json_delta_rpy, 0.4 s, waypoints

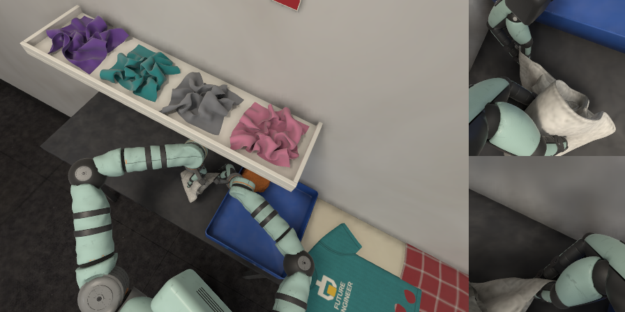R 637 166 831, -16 54 -83, 98 16 -9, 0, tips 11 37 104, 18 41 105, 4 36 103. L 531 220 891, -55 18 -81, -77 25 58, 13, tips 12 -26 105, 18 -51 105, 4 -53 105. Base. Camera 267 23 1776, 45 11 -89, 46 -88 12

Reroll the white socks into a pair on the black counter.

{"right": {"position": {"x": 8.4, "y": -3.3, "z": -2.5}, "rotation": {"roll": -0.9, "pitch": -0.2, "yaw": 0.8}, "thumb": {"thumb_x": 5.7, "thumb_y": 28.5, "thumb_z": -15.9}, "index": {"index_x": -3.3, "index_y": -21.8, "index_z": -11.6}, "middle": {"middle_x": 0.3, "middle_y": -6.4, "middle_z": -3.9}}, "left": {"position": {"x": -13.5, "y": 4.1, "z": -14.7}, "rotation": {"roll": 2.7, "pitch": 8.6, "yaw": 0.2}, "grip": 0.00, "thumb": {"thumb_x": 0.4, "thumb_y": -4.9, "thumb_z": -1.4}, "index": {"index_x": -0.4, "index_y": 3.2, "index_z": -1.1}, "middle": {"middle_x": 0.0, "middle_y": 1.4, "middle_z": -0.4}}, "base": {"forward": 0.0, "left": -0.1, "turn_left": 0.0}}
